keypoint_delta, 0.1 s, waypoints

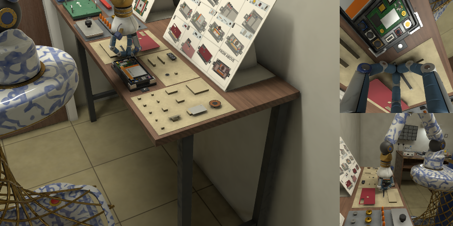R -156 631 1186, 1 100 0, -79 1 61, 4, tips 0 -10 133, 9 5 133, -9 5 133. Base. Camera 1436, -1 60 80, 100 2 0

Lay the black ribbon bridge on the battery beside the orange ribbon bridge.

R500488499497499503504499498t500501500i497499499m501500500 B501499500
